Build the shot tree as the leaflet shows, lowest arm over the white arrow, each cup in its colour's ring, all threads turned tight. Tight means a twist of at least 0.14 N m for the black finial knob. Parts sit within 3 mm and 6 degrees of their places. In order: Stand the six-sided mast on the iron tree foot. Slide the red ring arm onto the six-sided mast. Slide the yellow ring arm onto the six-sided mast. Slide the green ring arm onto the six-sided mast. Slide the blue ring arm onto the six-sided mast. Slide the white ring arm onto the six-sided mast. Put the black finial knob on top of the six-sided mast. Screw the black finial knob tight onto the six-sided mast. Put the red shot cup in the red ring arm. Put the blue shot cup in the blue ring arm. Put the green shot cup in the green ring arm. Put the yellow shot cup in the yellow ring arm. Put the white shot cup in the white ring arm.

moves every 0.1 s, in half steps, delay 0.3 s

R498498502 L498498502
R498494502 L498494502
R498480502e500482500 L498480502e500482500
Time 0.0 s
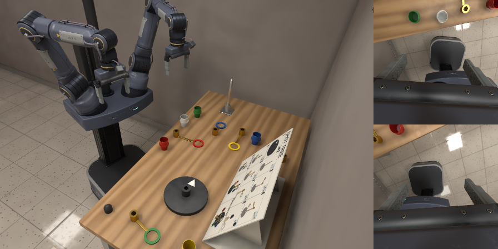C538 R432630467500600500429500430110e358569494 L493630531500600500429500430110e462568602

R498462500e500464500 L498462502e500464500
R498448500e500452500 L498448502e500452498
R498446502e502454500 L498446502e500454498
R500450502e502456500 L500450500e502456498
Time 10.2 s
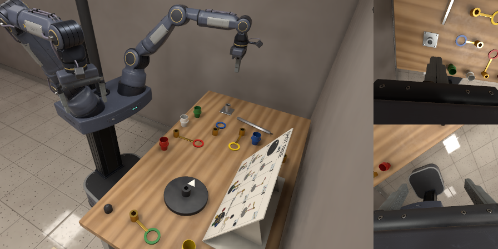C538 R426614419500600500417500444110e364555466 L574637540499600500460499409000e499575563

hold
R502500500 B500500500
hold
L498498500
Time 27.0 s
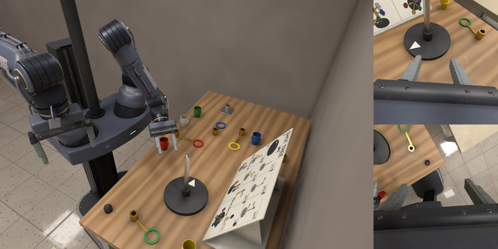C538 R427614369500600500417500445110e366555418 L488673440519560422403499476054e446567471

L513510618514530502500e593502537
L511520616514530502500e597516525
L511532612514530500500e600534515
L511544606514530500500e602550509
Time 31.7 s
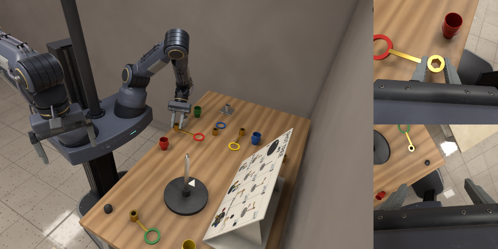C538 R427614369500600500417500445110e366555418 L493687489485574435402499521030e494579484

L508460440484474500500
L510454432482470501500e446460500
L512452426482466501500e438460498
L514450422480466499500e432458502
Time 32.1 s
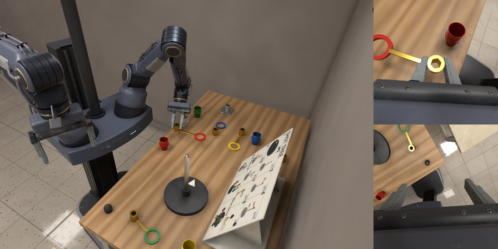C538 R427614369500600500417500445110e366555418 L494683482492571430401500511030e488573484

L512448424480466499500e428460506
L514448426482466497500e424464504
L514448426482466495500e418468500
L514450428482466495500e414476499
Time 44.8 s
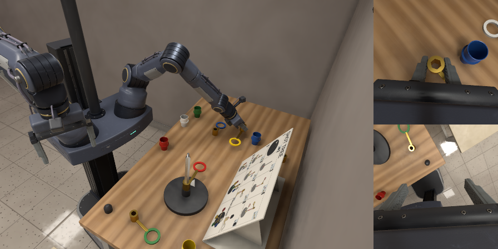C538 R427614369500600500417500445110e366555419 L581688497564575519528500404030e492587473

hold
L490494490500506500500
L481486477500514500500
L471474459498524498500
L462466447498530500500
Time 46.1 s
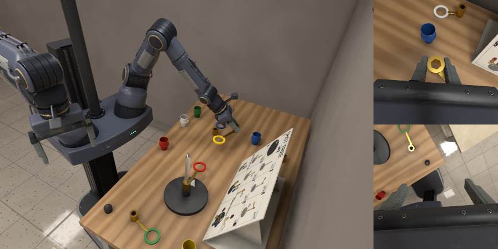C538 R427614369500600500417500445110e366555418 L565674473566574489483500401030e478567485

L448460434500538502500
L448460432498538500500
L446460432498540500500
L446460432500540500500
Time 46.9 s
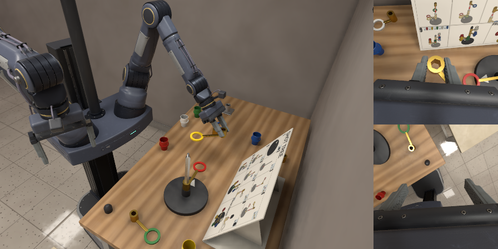C538 R427614369500600500417500445110e366555418 L543658443550574455432501427030e475557508

L442460434500538500500
L444458436500538500500
L442458434498540502500
L442458434498540502500
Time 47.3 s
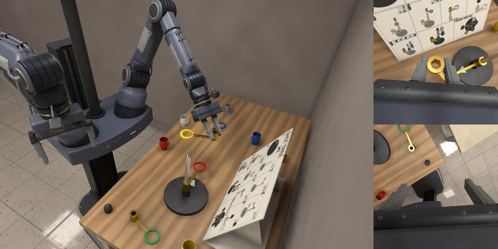C538 R427614369500600500417500445110e366555418 L532649429535574443414501448030e481558516

L442460436498540502500e540522497
L442460436500540500500e538524487
L442460436500540500500e535526479
L442466438500538500500
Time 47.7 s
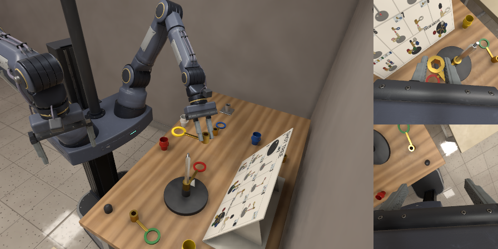C538 R427614369500600500417500445110e366555418 L521641415518574435403500474030e487562518

L452480449498536500500
L463498465498534500500
L477512481498528502500
L488518492500518502500
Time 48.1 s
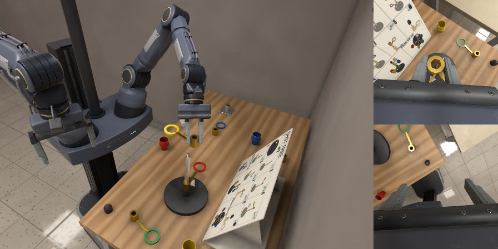C538 R427614369500600500417500445110e366555418 L510634402499575433400501502030e494567513

L494514498500508500500
hold
hold
L500498504500500500500
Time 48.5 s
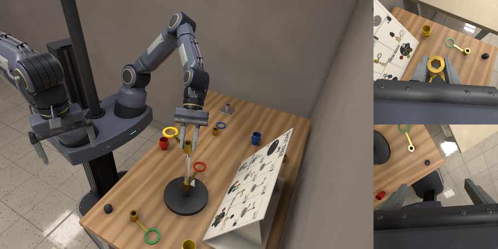C538 R427614369500600500417500445110e366555419 L506637397487574434402500519030e499572510

hold
hold
L502504504
L504512508498500502500
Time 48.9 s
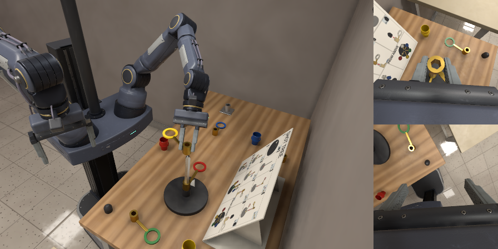C538 R427614369500600500417500445110e366555419 L506637397487574434402500519030e499572510

L504520508
L502524506498502502500
L500526502
L498528502
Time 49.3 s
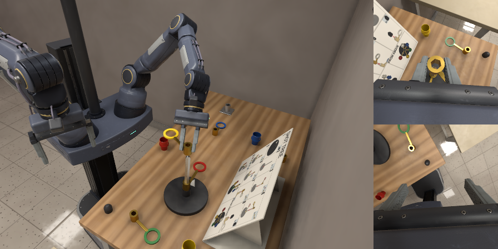C538 R427614369500600500417500445110e366555419 L506639398487573433402500519030e501573511

L496540502
L496556502
L498568502
L498576502502500500500
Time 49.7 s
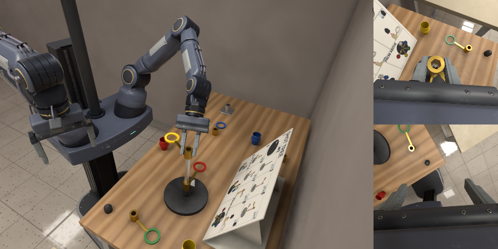C538 R427614369500600500417500445110e366555419 L506646398486573433402499520030e503576510

L498578500
L496576500502500498500
L496576502
L496564502
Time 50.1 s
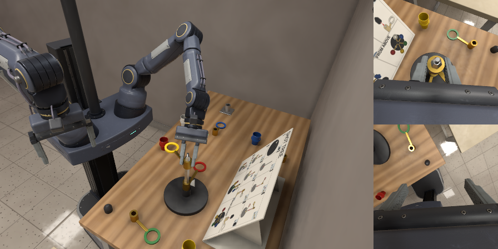C538 R427614369500600500417500445110e366555419 L506659398486573434402499520030e507582506

L498548502
L498526502500500498500
L498510502
hold
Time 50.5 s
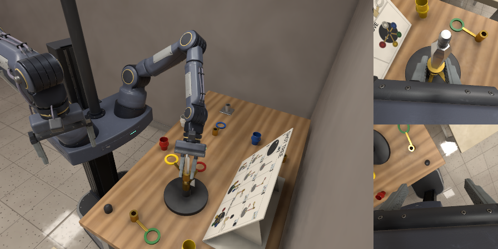C538 R427614369500600500417500445110e366555419 L506674398486574434402500520030e511588501

hold
hold
L498502502502500500524
hold
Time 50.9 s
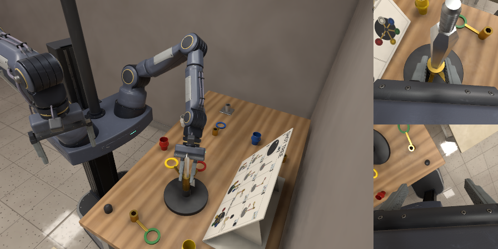C538 R427614369500600500417500445110e366555419 L506676398487574434402501520030e511588501

hold
hold
hold
hold
R500504502498498500492 L500494506
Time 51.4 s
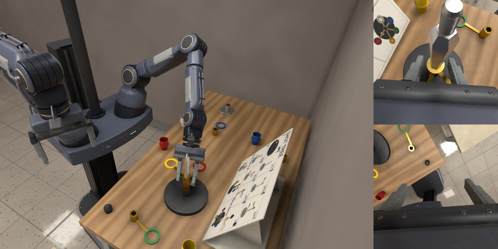C538 R427614369500600500417500445110e366555419 L506677398487574434402501520054e510588500

R504512502496492498500 L502486514
R512524502494484494500 L505474526
R518534501492476492492 L507462538502498500500
R522546503490472490500 L514450554506496500500
R524552503488468490492 L516442570512496498500
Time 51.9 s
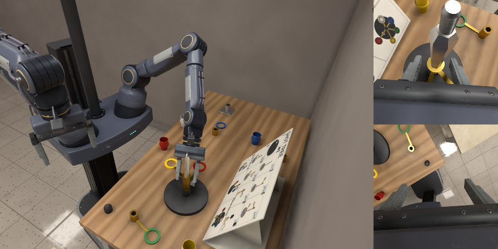C538 R428616369501600499419500442102e366555419 L506675399487574434402501520054e510586503

R526552503488466488500 L520440579518494497500
R528554503490466486492 L525436587522492497500
R528554503490466486500 L525436591526490495500
R528554503490464486492 L525434593526490495500
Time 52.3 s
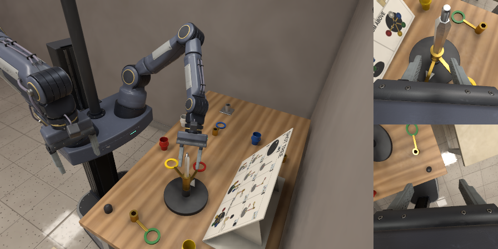C538 R433626369508599492433500426087e365555419 L509665411490578438402501518054e504576514

R528552503492466484500 L525434593526492497500
R528554505494466484492 L527434595526492499500
R530554505494466484500 L527434595526490497500
R530554505494466484492 L525434595526490497500
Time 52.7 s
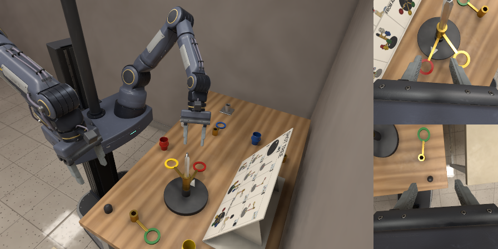C538 R439637370520597489453500412071e366555418 L514652429495588452401501511054e492565525

R528552505496466484500 L523434593528490499500
R526554507495466482500 L525432595528490499500
R526552507497466482500 L525434593526492499500
R526552507497466482500 L525434593526492499500
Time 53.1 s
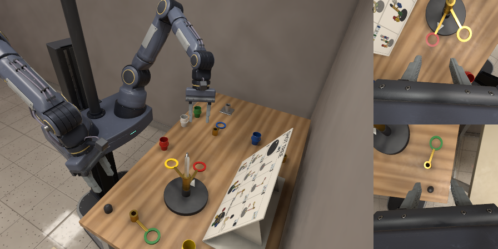C538 R446649371533594492476500403055e369557413 L519638449499595468400501504054e481559533

R528552507500464484500 L523434591526490501500
R528552509500464484500 L523438587524490501500
R526552509502466484500 L518448575520492501500
R524552509501466482500 L514462558516494502500
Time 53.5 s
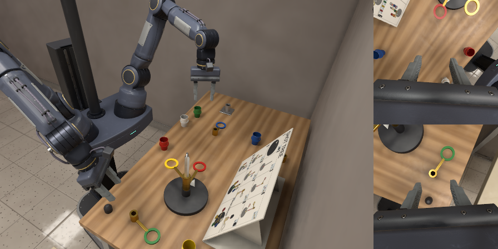C538 R452660372545589501501500400055e372562403 L523625468501599486400500498054e475557538

R524552509503466482500 L509476536512498500500
R524554509506466484500 L502488516506500500500
R520552509506466484500 L500496504
R514550510506468486500
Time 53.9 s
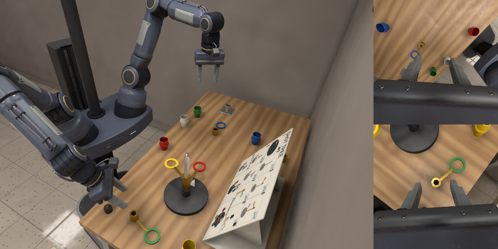C538 R457672374554583514526500403055e372573389 L527615482500600498400500493054e473556539

R508542508504474488500
R502530506504482492500
R498518504502488494500
R498506502
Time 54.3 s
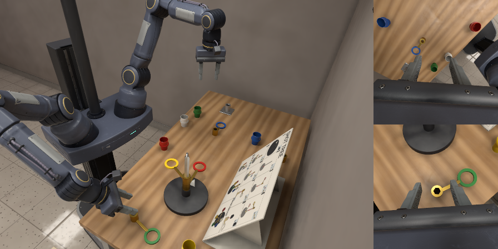C538 R461682375556577531547500412055e372587377 L527615482500600500400500493054e473556539

hold
R500498502500500500500
hold
R500506502
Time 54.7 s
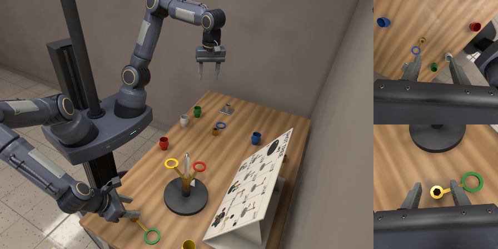C538 R461686376557574536554500416055e372591375 L527615482500600500400500493054e473556539

R500520502
R502536502
R500548502
R500546502
R498534502
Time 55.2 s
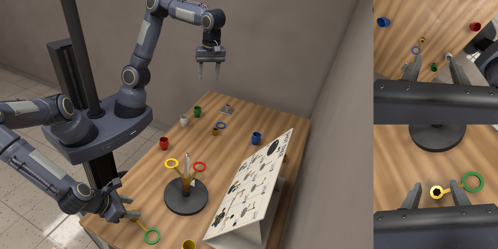C538 R462689376557574536554500416055e373594373 L527615482500600500400500493054e473556539

R498518502
hold
hold
R500498502500500502492
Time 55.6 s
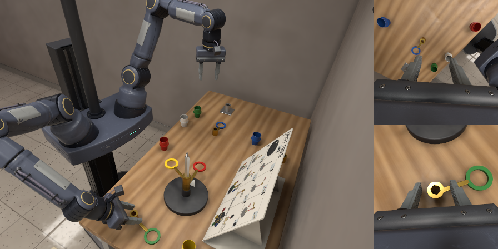C538 R462697376557574536554500416055e374600370 L527615482500600500400500493054e473556539

hold
R500498502500500500500
hold
hold
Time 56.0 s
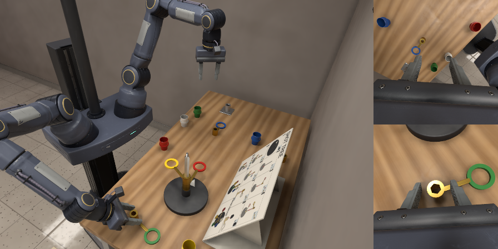C538 R462698376556574536554500416055e375600370 L527615482500600500400500493054e473556539

R498498500500500500492
hold
R498500500500500500492
R500500502
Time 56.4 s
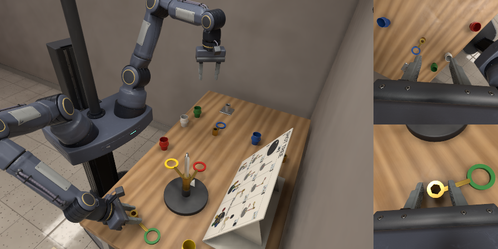C538 R462698376556574536554500416040e374600370 L527615482500600500400500493054e473556539

R500498502500500500492
hold
R498498502500500500492
R498496502
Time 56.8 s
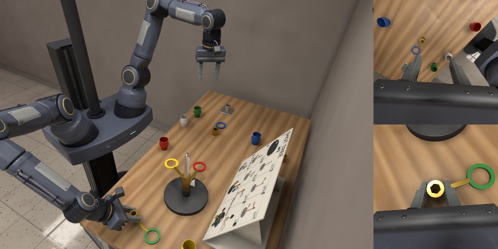C538 R462698376556574536554500416030e374600370 L527615482500600500400500493054e473556539

R498488502
R500476502
R500464502
R500454502
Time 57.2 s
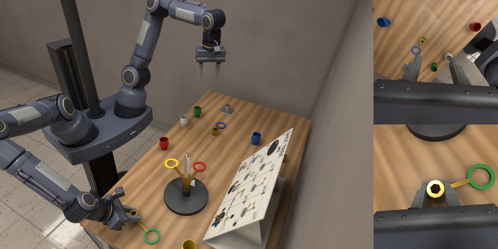C538 R462697376556574536554501416030e374599371 L527615482500600500400500493054e473556539

R498456502
R498468502
R498484502
hold
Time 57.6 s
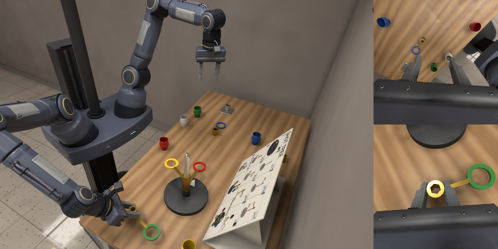C538 R462689376556574536554500416030e373593373 L527615482500600500400500493054e473556539

hold
R504484502500506500500
R510466504500514500500
R518440507498524500500
R524422511498530498500
